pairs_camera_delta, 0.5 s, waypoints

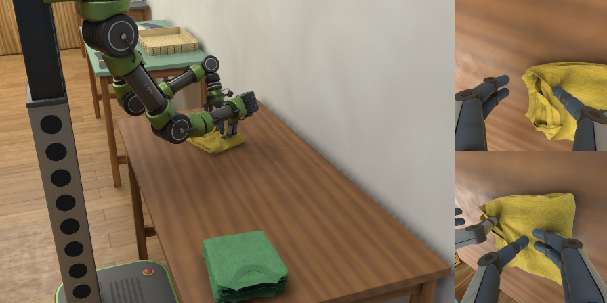R -14 -73 2075, -22 68 70, 54 69 -49, 6, tips 0 -12 145, 12 11 147, -12 11 147. L -58 -130 2184, -7 81 59, 46 55 -70, 70, tips 0 44 146, 12 -43 147, -12 -43 146. Base. Camera 876, -3 -90 -43

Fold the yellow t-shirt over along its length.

R: position x=+0 y=+21 z=+12 rotation rx=+0.1 ry=+0.0 rz=+0.0 grip=+1 thumb thumb_x=+0 thumb_y=+0 thumb_z=+0 index index_x=+0 index_y=+1 index_z=+0 middle middle_x=+0 middle_y=+0 middle_z=+0 | L: position x=-3 y=+0 z=+0 rotation rx=-0.1 ry=-2.2 rz=-1.0 grip=+1 index index_x=+0 index_y=-1 index_z=+0 middle middle_x=+0 middle_y=+0 middle_z=+0 | base forward=+0 left=-1 turn_left=+0.0
